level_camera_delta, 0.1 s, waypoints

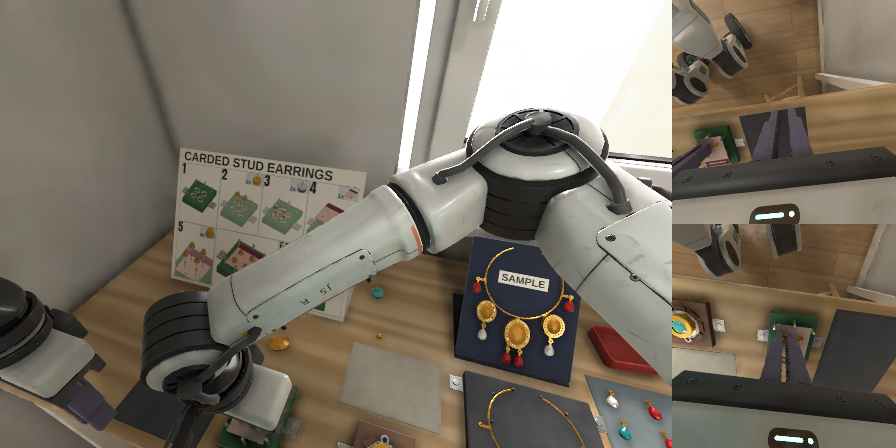R -109 471 168, 4 99 13, -95 0 30, 6. L -315 427 159, 0 100 0, -96 0 30, 15. Base. Camera 516, 0 60 80, 100 0 0

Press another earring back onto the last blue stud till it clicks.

R500500500500501500494 L500500500 B500500500
